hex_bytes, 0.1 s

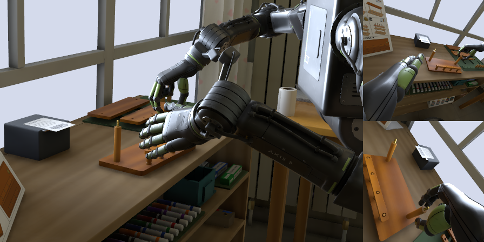R -12 375 1506, -4 100 0, -98 -4 -18, 26, tips 15 27 124, 24 69 125, 6 67 125, -10 40 61, -22 39 54. L 51 311 1045, 35 58 74, 92 -7 -38, 29, tips 56 -104 74, 27 -143 97, 4 -153 102, -18 -145 97, -39 -122 87. Base. Camera 469, 2 26 97, 100 -6 0

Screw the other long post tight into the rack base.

80080080080581D662BC88008008008008008008008008008008008007F880680F800800800800800800B21800800800800800800800800800800800800800800800800800800
